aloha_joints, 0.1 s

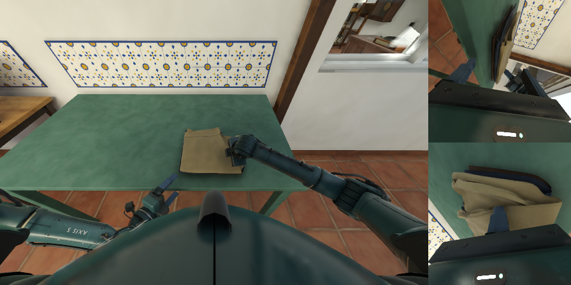R joints 41 27 -65 99 25 -75 -37, 509 -79 855, 50 10 -86, -85 -14 -51, 0. L joints 50 55 -125 117 -69 -64 35, 355 153 856, 86 -46 -23, 20 -12 97, 99. Torso joints 456. Base. Head 0 48. Camera 107 0 1382, 67 0 -74, 0 -100 0
[0.868, 0.969, -2.176, 2.046, -1.209, -1.111, 0.608, 0.90, 0.722, 0.472, -1.132, 1.730, 0.430, -1.301, -0.638, 0.00, 0.456, 0.000, 0.000, 0.000, 0.002, 0.838]

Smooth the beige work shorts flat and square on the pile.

[0.868, 0.969, -2.176, 2.048, -1.209, -1.110, 0.607, 0.90, 0.723, 0.474, -1.132, 1.734, 0.431, -1.306, -0.638, 0.00, 0.455, 0.000, 0.000, 0.000, 0.002, 0.838]
